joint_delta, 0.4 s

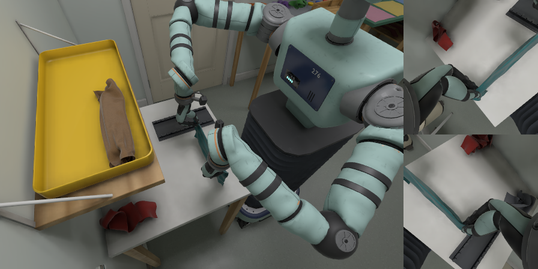R joints 92 55 -85 108 117 -86 98, 428 -102 135, -59 7 -80, 80 3 -59, 0, tips 12 30 105, 17 41 105, 3 42 105. L joints 63 42 -44 108 119 -130 115, 428 101 137, -59 -7 -81, -81 4 59, 0, tips 13 -30 106, 18 -41 105, 4 -42 105. Torso joints 227. Base. Camera 613 335 709, -26 -53 -80, -91 41 3

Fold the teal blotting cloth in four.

R478475497449495506466500t503524490i499486494m500493496 L475468513449469495459500t502475490i498514494m500505497 B500500500
